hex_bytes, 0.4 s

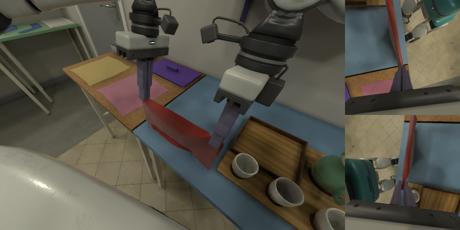R 102 258 159, -14 98 -16, 64 22 74, 9. L -88 258 321, -14 98 -17, -64 -22 -74, 2. Base. Camera 1186, 0 74 68, 100 0 0

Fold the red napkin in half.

801AC89957708057FDF7C800533997890801800FFF800800800
